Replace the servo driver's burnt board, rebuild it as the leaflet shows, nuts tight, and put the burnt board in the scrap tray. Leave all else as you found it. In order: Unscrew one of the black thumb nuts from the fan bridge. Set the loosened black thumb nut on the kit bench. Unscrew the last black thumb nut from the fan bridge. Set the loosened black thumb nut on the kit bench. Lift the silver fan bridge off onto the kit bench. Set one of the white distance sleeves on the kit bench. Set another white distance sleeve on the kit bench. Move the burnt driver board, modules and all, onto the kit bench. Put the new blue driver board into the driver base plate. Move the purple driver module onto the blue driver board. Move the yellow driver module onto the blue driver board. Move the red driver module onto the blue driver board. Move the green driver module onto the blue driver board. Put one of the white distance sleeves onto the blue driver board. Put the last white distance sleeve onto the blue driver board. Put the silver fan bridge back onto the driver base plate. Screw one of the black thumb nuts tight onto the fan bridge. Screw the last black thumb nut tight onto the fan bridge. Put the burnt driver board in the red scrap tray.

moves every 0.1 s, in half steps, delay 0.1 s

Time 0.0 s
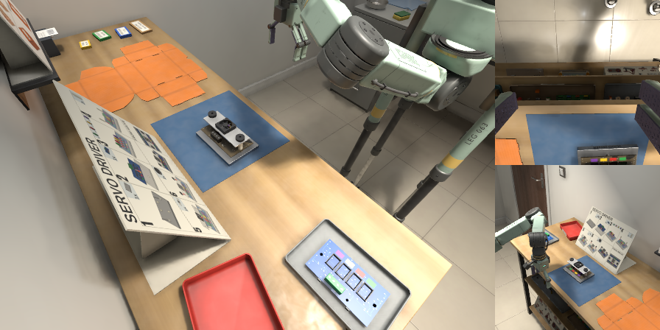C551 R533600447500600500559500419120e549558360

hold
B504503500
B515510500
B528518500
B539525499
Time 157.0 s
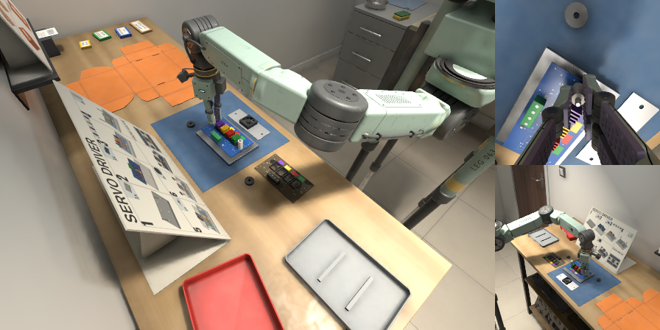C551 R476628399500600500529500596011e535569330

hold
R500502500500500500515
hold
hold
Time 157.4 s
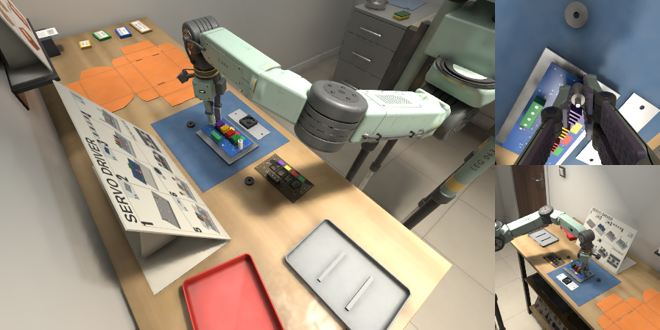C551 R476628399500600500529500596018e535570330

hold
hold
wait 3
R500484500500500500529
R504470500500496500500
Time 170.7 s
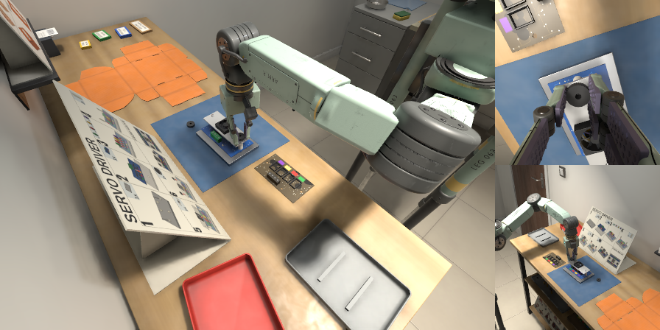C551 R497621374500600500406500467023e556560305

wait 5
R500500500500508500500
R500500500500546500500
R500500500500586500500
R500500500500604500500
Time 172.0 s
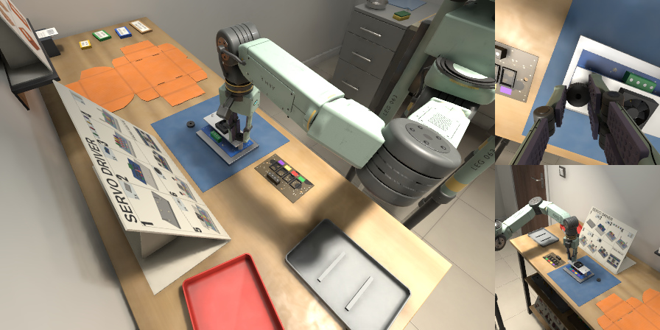C551 R497621373500600500424500565023e553569303

R500500502500612500500
R500500502500610500500
R500500502500610500500
R500500502500608500500e498508500
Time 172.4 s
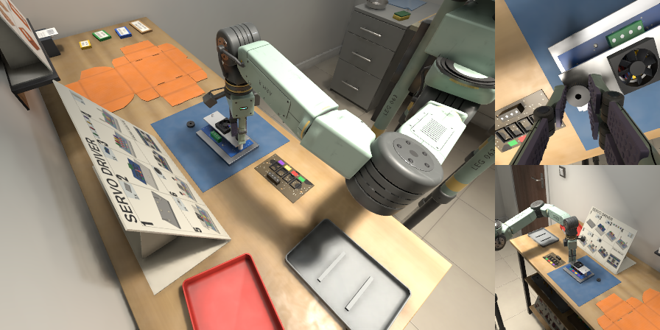C551 R497621373500600500487500599023e552573303

R500500502500610500500e502496500
R500500502500608500500
R500500502500608500500
R500500502500610500500e502492500
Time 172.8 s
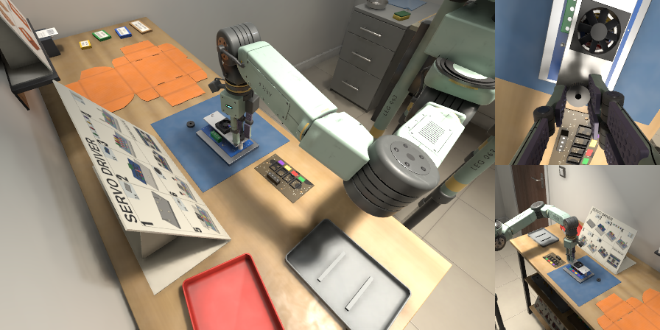C551 R497621373500600500564501577023e552575303

R500500502500608500500
R500500502500610500500
R500500502500608498500e498500502
R500500502500608498500e502486502
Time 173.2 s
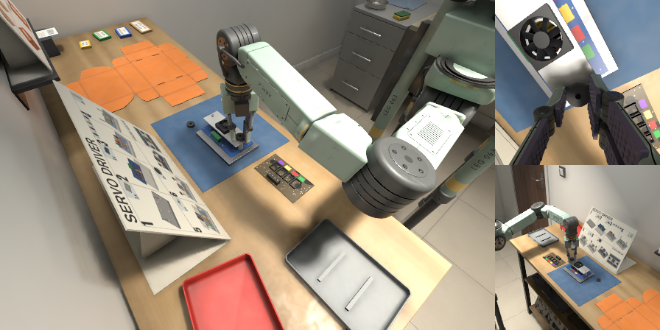C551 R497621373499600500600501505023e551576303

R502500502500608500500
R502500500500610500500
R502500500500610500500e502494500
R500500500500608500500
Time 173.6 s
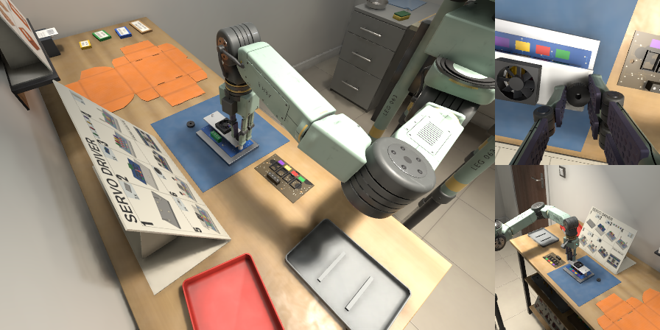C551 R497621374500600500571500429023e551576303

R500500500500608500500e496508502
R500500500500608500500e496508502
R500500500500608500500e502486502
R500500500500610500500
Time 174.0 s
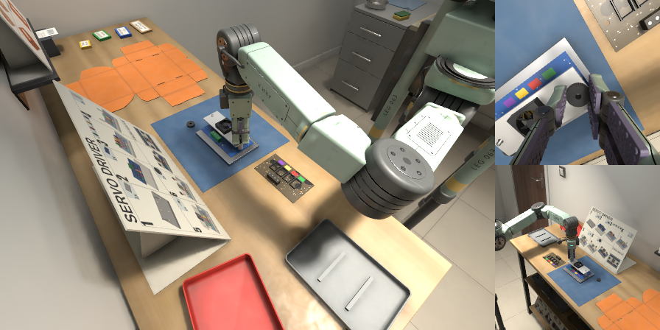C551 R497621374500600500487500401023e552575303

R500500500500604500500
R500500500500564500500
R500500500500522500500
hold
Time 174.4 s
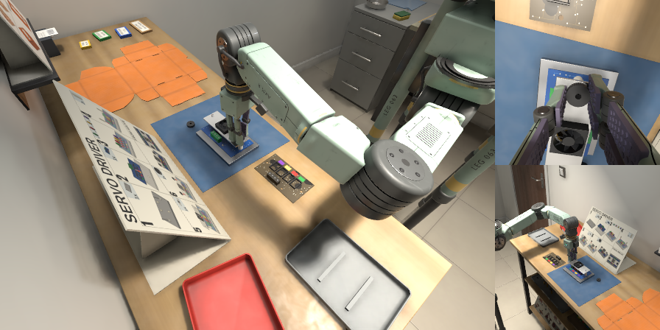C551 R497621374500600500434500425023e551577303

hold
R500500500500498500510
R500500500500490500500
R500500500500454500500
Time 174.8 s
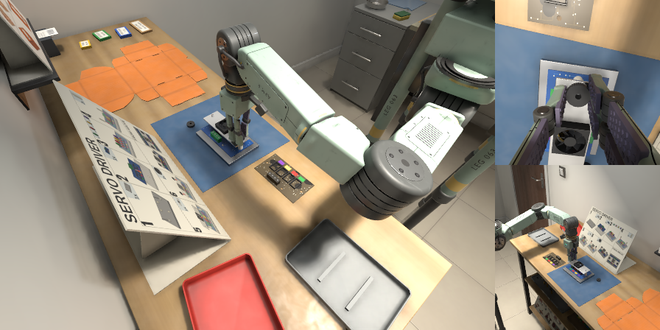C551 R497621374500600500436500424029e551577303

R500498500498416500500
R500498500498398500500
R500500500500392500500
R498500500502388500500
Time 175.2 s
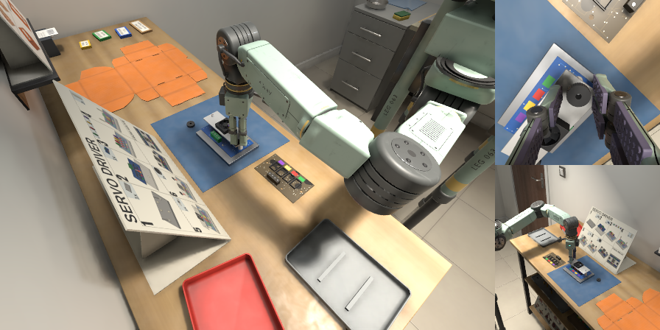C551 R497621374500600499490499400033e552573303

R500500500500390500500
R500500500500392500500
R500500500500392500500
R500500500500392500500
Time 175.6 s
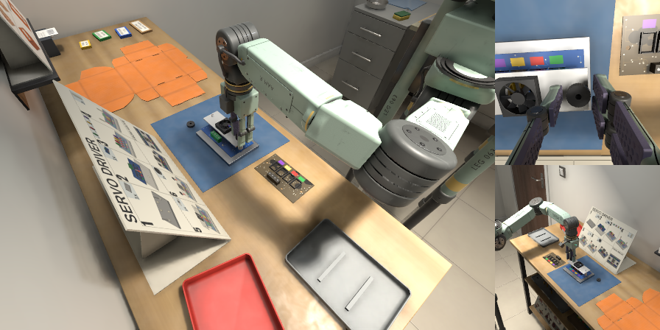C551 R497621374500600500568500426033e553568304

R500500500500392502500
R500500500500392500500e504494500
R500498500500390500500
R500500498500392500500e498508498
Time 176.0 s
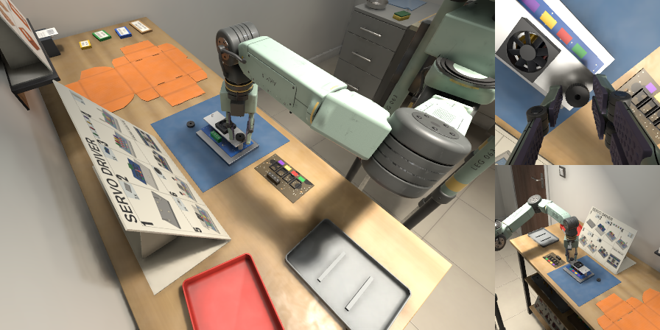C551 R497621374500600500600500499033e555563304

R500500498500390500500e500506496
R500502500500392500500e502496500
R500500500500390502500e500504498
R500498500500392502500
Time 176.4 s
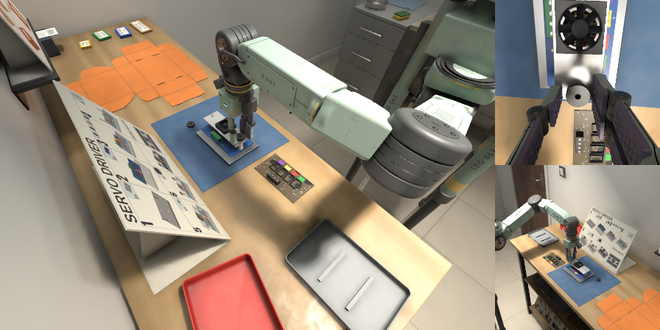C551 R497621374500600500560500580033e555564304

R500500500500392500500e500498500
R500500500500390500500e498504500
R500500500500392500500
R500500500500392500500e500500500
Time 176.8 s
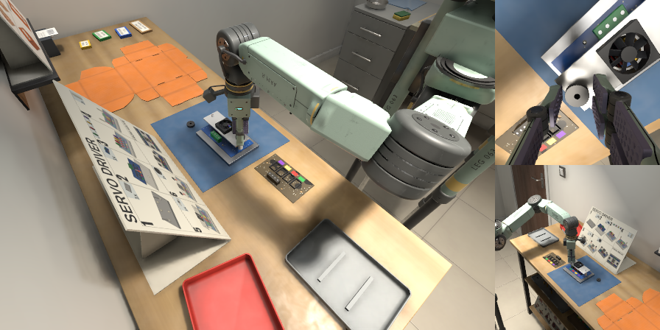C551 R497621374500600500482500598033e555562304

R502500500500392500500e500504498
R500502500500392500500e498508498
R500498500500392500500e498506500
R500500502500390500500
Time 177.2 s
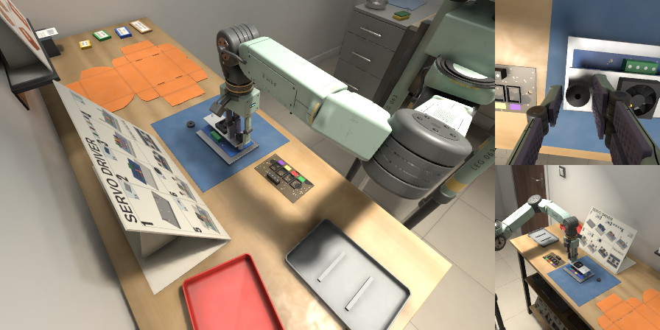C551 R497621374500600500416500554033e555564304

R500500500500390500500e500500500
R500500500500394500500e498506498
R500500500500398500500
R500500500500436500500
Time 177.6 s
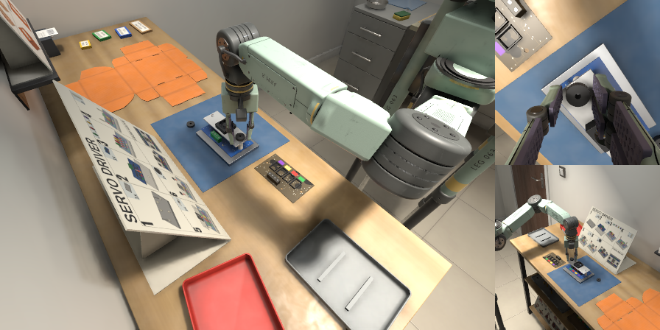C551 R497621374500600500403500477033e555562305

hold
R500500500
R500500500500500500500
hold
R500500500500500500486
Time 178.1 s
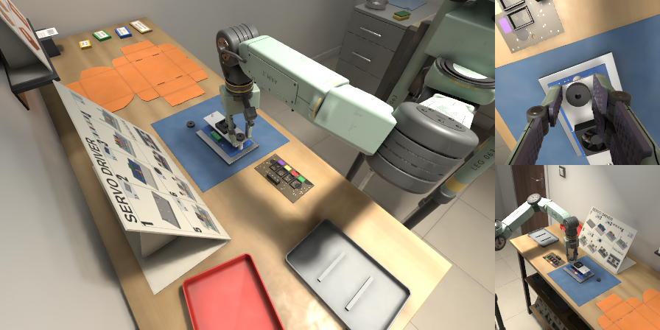C551 R497621374500600500405500467033e556561305

R500500500500502500500
R500500500500512500500
R500500500500548500500
R500500500500584500500
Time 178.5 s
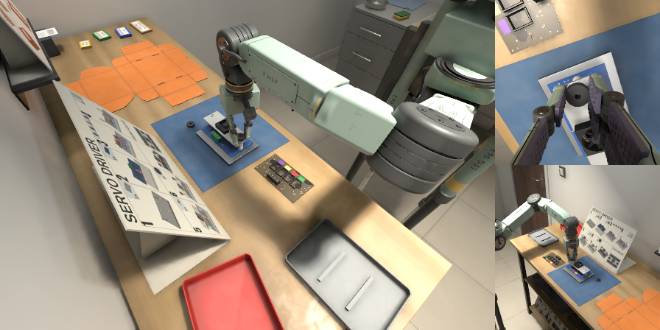C551 R497621374500600500404500471024e556561305

R500500500500604500500
R500500500500608500500e490536494
R500500500500608500500
R500500500500608500500
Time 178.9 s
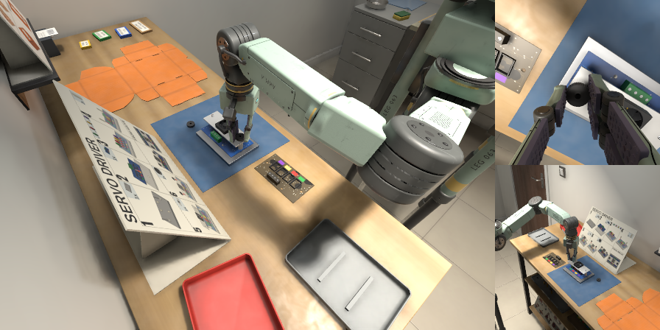C551 R497621374500600500413500550023e553569303

R500500500500608500500
R500500500500610500500
R498500500500612500500
R498500500500608500500
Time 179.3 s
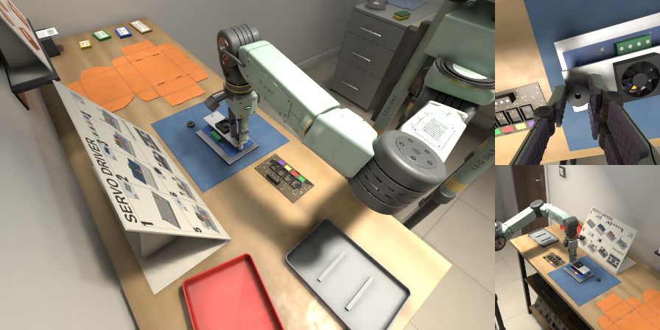C551 R497621373499600500468500595023e553573303

R498500500500610500500e498504500
R498500502500608500500
R500500502500610500500
R500500502500610500500e498508500
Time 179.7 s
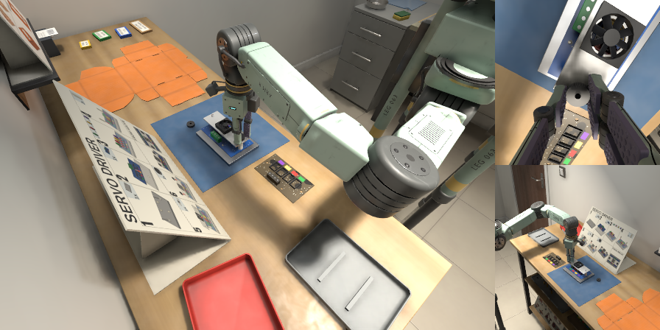C551 R497621373500600500547500588023e552575303

R500500502500608500500e504486500
R500500502500610500500
R500500502500608500500
R500500502500610500500e500496502
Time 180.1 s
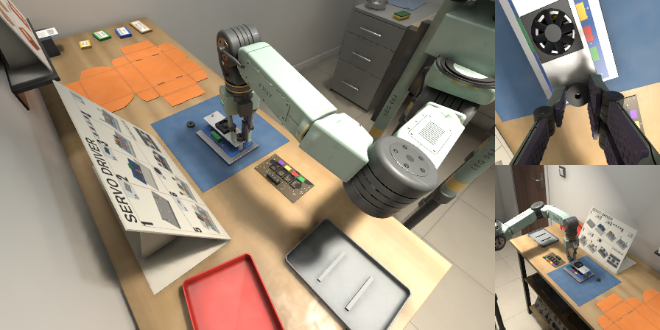C551 R497621373500600500599500515023e551576303

R500500502500610500500e504486500
R500500502500608500500
R500500502500608500500e496506502
R500500502500608500500e502488502
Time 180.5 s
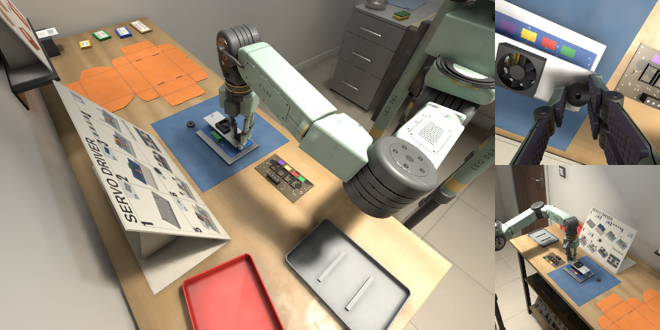C551 R497621373499600500583500445023e552576303

R500500502500610500500
R500500502500608500500
R500500502500610500500e498498502
R502500500500608500500e502486502
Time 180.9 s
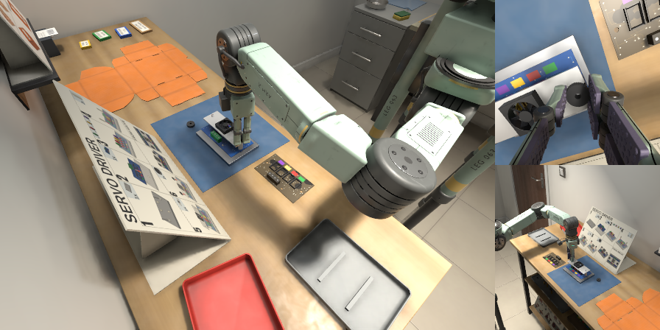C551 R497622374500600500516500401023e551576303

R502500500500610500500
R500500500500600500500
R500500500500564500500
hold
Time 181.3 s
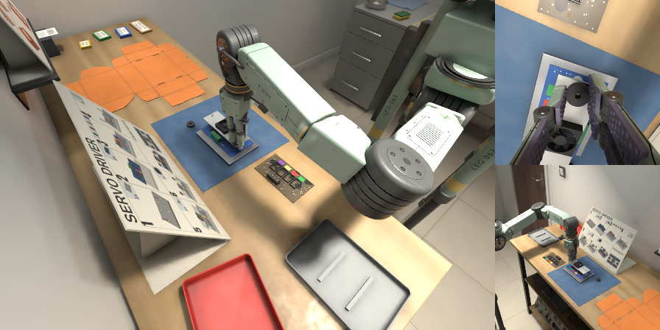C551 R497622374500600500441500419023e551577303

hold
hold
R500500500500498500510
R500500500500488500500
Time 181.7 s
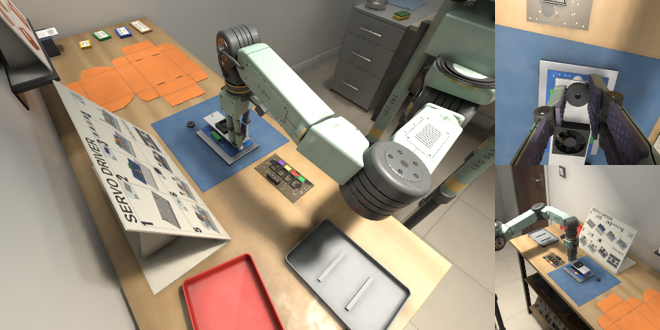C551 R497622374500600500433500426023e551577303

R500500500500454500500
R500498500500416500500
R500500500498396500500
R500500500500394500500
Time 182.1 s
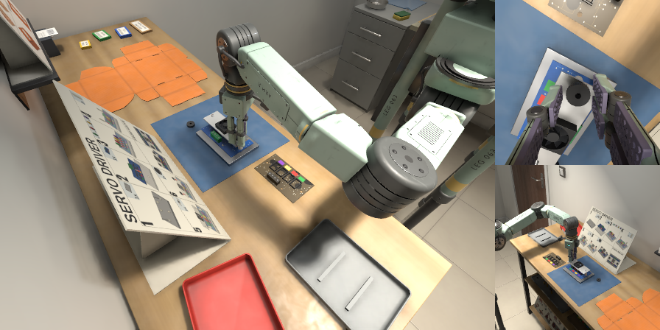C551 R497621374500600500471500404033e552575303

R500500500500390500500
R500500500500390500500
R500500500500392500500
R500500500500390500500
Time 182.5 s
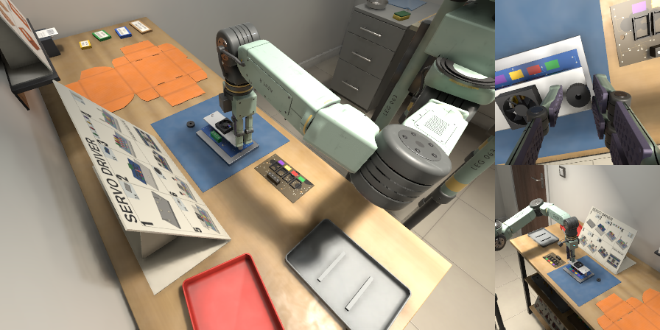C551 R497622374500600500550500413033e553570303

R500500500500390500500
R500498500500392502500
R500498500500392500500e506490498
R500500500502390500500
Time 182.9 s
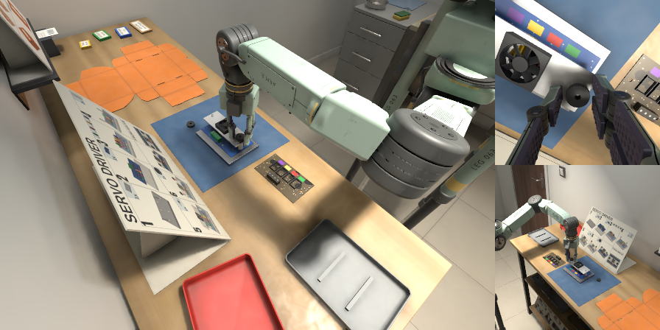C551 R497621374500600499598500479033e555563304

R498502500500392500500e500504498
R500500498500392500500e498508498
R500500500500390500500
R500498500500390500500e500504498
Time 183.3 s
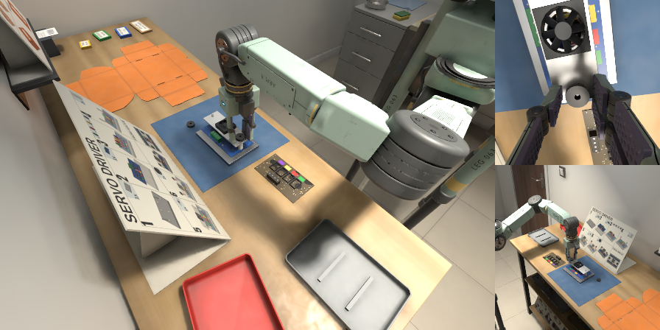C551 R497622374500600500575500566033e555562304

R502498500500392500500
R500502498500390500500e502494502
R500500500500388500500e500504498
R500500500500388500500e500500500
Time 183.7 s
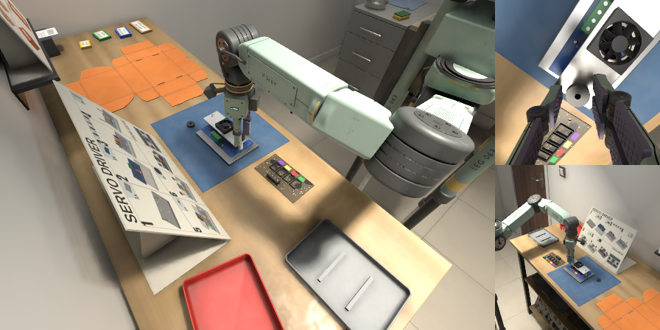C551 R497621373500600500514500599033e555562304

R500500500500390500500e498508498
R500500500500392500500e498504500
R500502500500390500500e502494502
R500500500500392500500e498504500
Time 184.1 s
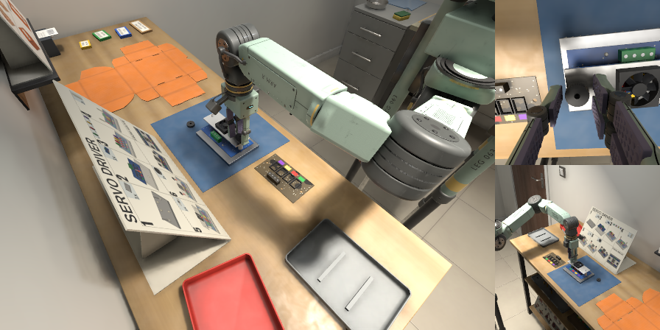C551 R497622374500600500435500576033e555564304

R502498500500392500500
R500500500500390500500e504480506
R500500500500390500500e500496502
R500500502500400500500e498504500
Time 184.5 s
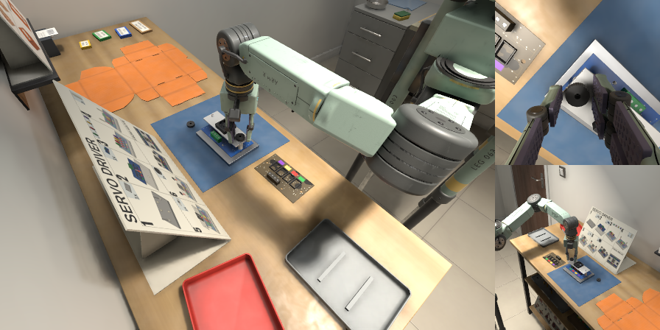C551 R497621374499600500400499505033e556561304

R500500500500438500500
R500500500500478500500
hold
hold
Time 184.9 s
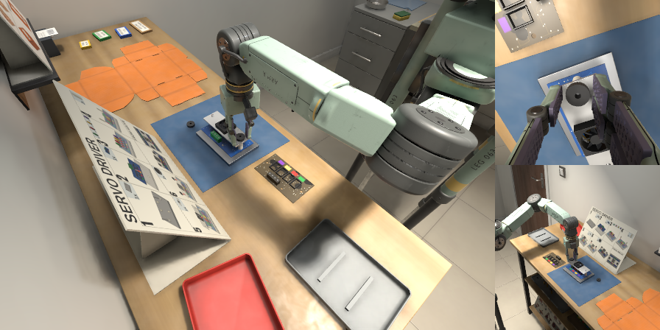C551 R497621374499600500406499467033e556561305

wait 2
R500500500500502500487
R500500500500512500500
R500500500500548500500
R500500500500584500500
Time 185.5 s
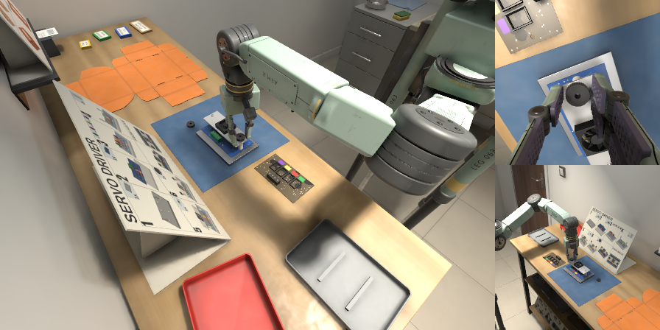C551 R497621374499600500403499475025e555562304

R500500500500602500500
R500500500500608500500e490536494
R500500500500608500496
R500500500500608500500
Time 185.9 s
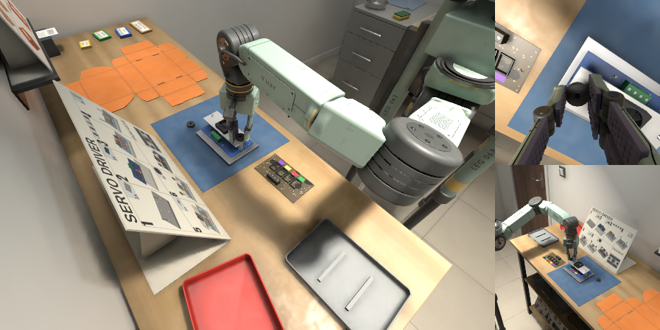C551 R497621374499600500409500541024e554568303

R500500500500608500500
R500500500500608500500
R500500500500608500500
R498500500500608500500
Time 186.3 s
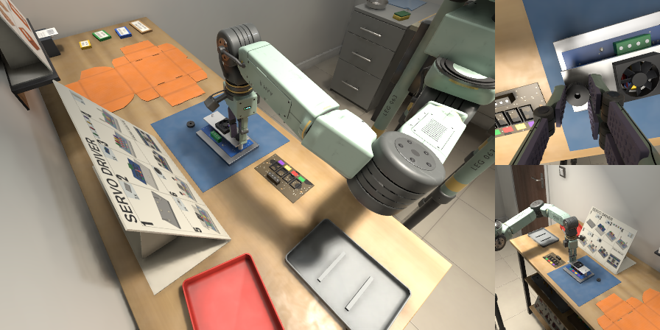C551 R497621374500600500478500598024e552574303

R498500500500608500500e498500502
R498500500500608500500
R498500500500610500500
R498500500500610500500e498508500
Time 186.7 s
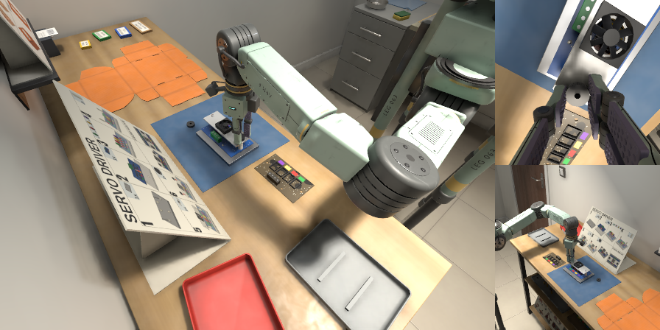C551 R497622373500600500547500588024e552575303

R498500502500608500500e504486500
R498500502500610500500
R498500502500610500500
R500500502500608500500e502490500
